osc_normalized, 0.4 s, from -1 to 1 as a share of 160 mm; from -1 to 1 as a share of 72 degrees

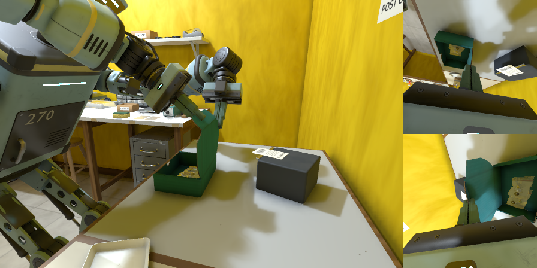R 643 -122 931, 76 -5 -65, -65 4 -76, 1. L 670 1 891, -4 -57 -82, 100 -7 0, 1. Base. Camera 763 -614 1028, -22 94 -26, 97 22 0

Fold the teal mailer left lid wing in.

[-0.025, 0.001, -0.074, -0.030, -0.403, 0.002, 1.00, 0.000, 0.000, 0.000, 0.000, 0.000, 0.000, 1.00, 0.000, 0.000, 0.000]
